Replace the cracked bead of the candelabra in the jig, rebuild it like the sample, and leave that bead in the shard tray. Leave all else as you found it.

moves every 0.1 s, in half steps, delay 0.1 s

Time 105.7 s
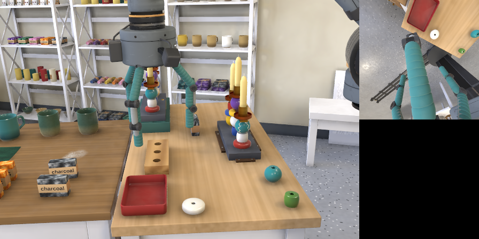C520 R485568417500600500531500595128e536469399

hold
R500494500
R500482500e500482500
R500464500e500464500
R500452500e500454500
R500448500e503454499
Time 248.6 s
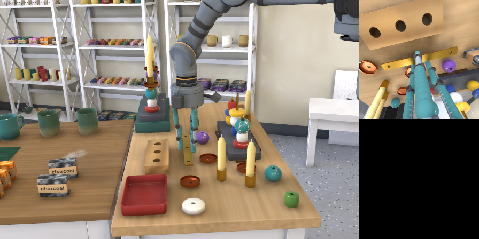C520 R503622515501600500447500585036e537504494

R500520500
R500510500
hold
hold
R501502501500500500513
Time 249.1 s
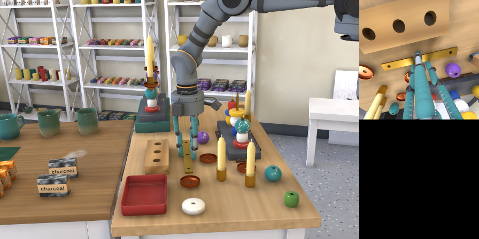C520 R503627515500600500447500585036e537508495

hold
hold
R500502500
hold
hold
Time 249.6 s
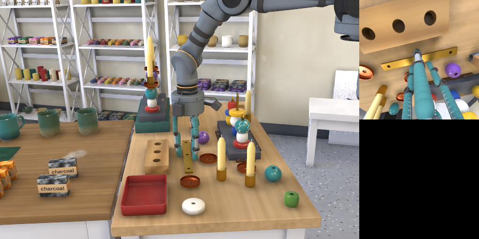C520 R503627515500600500447500585049e537508495

R500490500
R501474501
R510448502
R524426499500500500513
R548418501
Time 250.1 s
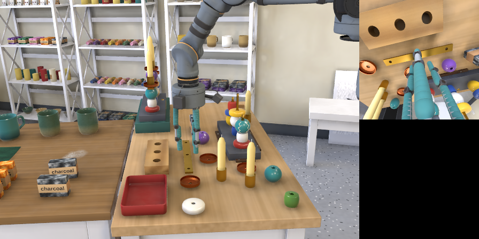C520 R504621515500600500447500585050e537502495

R571420505
R586428506
R592436506e552420503
R593444505
R590450502
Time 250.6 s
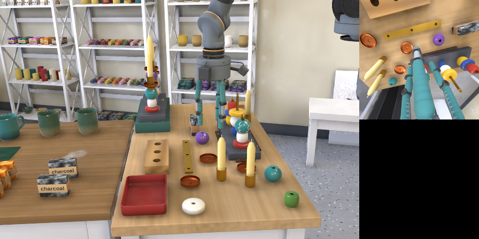C520 R525599517499600500447499585063e548477496

R585462505
R575478506
R558502506
R538522502
R520538500
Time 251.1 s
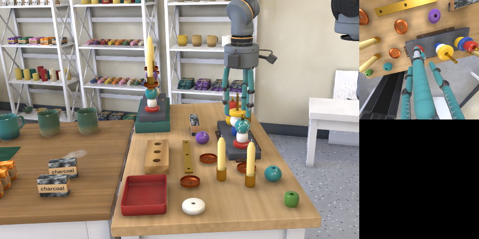C520 R544593518499600500447500585063e561465498

R507546502
R501546501
R500540500
R500530500
R500520500
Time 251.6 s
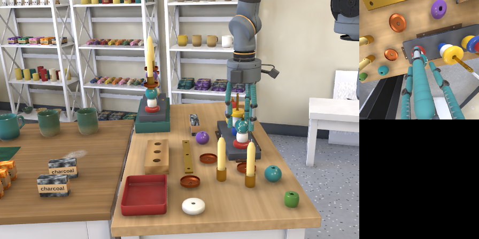C520 R545605518500600500447500585063e558473504

R499510501
hold
hold
R501500499500500500482
hold
R500500500
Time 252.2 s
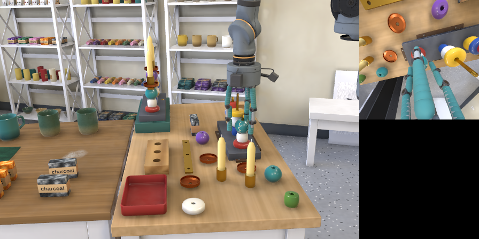C520 R545607518500600500447500585063e557476505

hold
hold
hold
R500500500500500500497
hold
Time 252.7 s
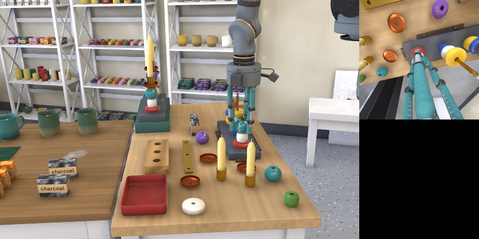C520 R545607518500600500447500585046e557476505

R500500500500500500496
R500500500500500500508
hold
hold
hold
R500486500
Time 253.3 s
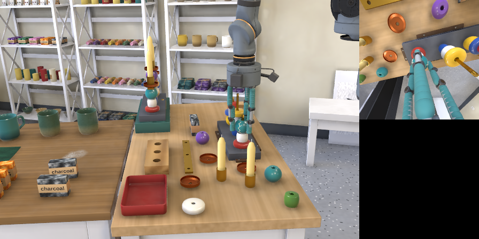C520 R545607518500600500447500585045e557476505

R500470500
R500454500
R501444499
R501440499
R497442497
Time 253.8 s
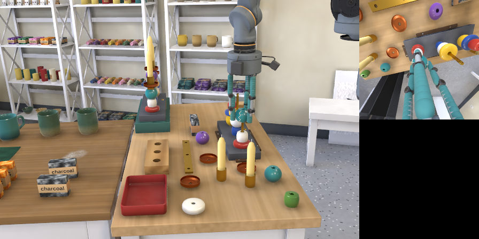C520 R545596518500600500447500585045e560468501

R489448488
R475458477
R454474458
R436490442
R427504432
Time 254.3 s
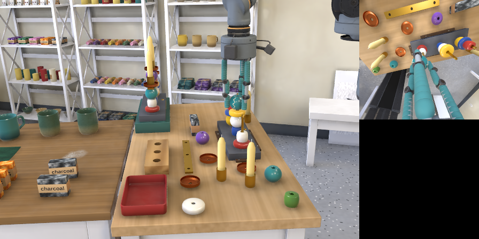C520 R538585511500600500447500585045e562460492

R424514429
R425520430
R425522430
R425524430
R425526430
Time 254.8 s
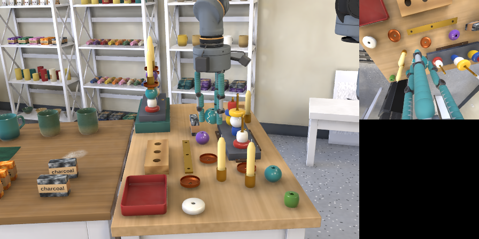C520 R518590492501600500447500585045e548465478

R427528432
R425528433
R425528433
R427528432
R427528432
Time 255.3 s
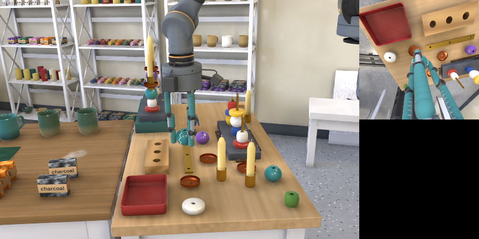C520 R498598474501600500447501585045e535477465

R428528433
R435526438
R440522446
R452520458
R464520468
